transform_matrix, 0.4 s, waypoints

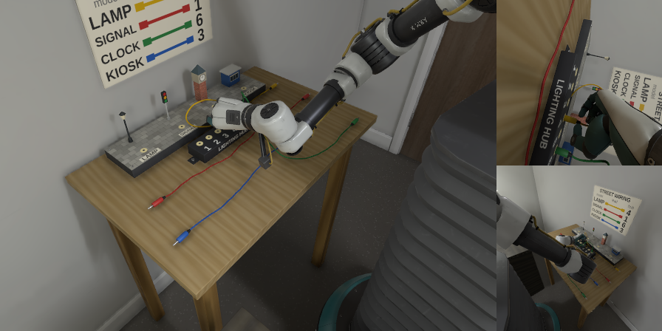R 222 -628 61, -46 -75 -47, 83 -55 7, 5, tips 17 32 107, 18 62 108, 7 42 73, -10 40 65, -22 39 57. Base. Camera 657 44 633, -44 -58 -69, -79 61 -1
matrix: 0.310 0.831 -0.462 0.222 0.358 -0.553 -0.753 -0.628 -0.881 0.068 -0.469 0.061; gripper: 0.005; thumb: 0.017 0.032 0.107; index: 0.018 0.062 0.108; middle: 0.007 0.042 0.073; ring: -0.010 0.040 0.065; little: -0.022 0.039 0.057
base: 0.000 0.000 0.000

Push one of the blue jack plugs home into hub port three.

matrix: 0.512 0.757 -0.407 0.263 0.446 -0.639 -0.627 -0.585 -0.735 0.140 -0.664 0.092; gripper: 0.006; middle: 0.006 0.043 0.074; ring: -0.010 0.040 0.066; little: -0.021 0.039 0.060
